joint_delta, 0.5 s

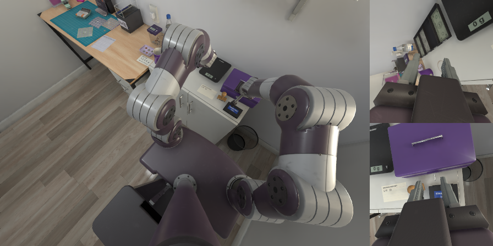R joints -32 14 44 82 -57 14 82, 516 39 151, 55 10 -83, 7 -99 -8, 40. L joints 9 -4 63 79 -101 25 33, 538 358 206, 59 51 -63, -48 -41 -78, 50. Torso joints 694. Camera -14 36 743, 28 22 -93, 62 -78 0

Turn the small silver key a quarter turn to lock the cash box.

R500500462529533506466500
